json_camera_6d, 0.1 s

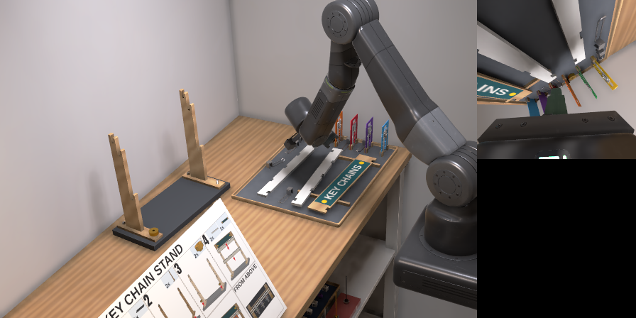R 272 -61 2080, 45 27 85, -58 -63 51, 0. Base. Camera 1107, -8 -86 -51
{"arm": {"position": [0.272, -0.061, 2.080], "rotation": [-0.676, 0.726, 0.129, -0.584, -0.634, 0.507], "gripper": 0.000}, "base": [0.000, 0.000, 0.000]}

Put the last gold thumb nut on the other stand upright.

{"arm": {"position": [0.282, -0.076, 2.119], "rotation": [-0.447, 0.888, 0.109, -0.755, -0.440, 0.486], "gripper": 0.000}, "base": [0.000, 0.000, 0.000]}
